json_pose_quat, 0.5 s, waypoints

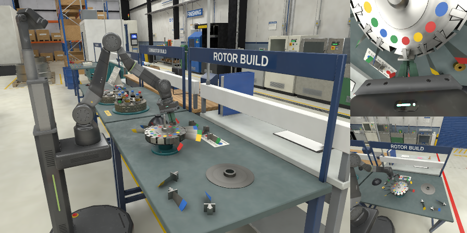R 527 -215 115, 17 -18 -97, -66 71 -25, 5. Base. Camera -52 -1519 593, 39 87 -29, 91 -42 -3
{"arm": {"position": [0.527, -0.215, 0.115], "rotation": [0.045, -0.364, 0.923, -0.117], "gripper": 0.005}, "base": [0.000, 0.000, 0.000]}

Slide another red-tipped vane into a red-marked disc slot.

{"arm": {"position": [0.526, -0.215, 0.099], "gripper": 0.000}}
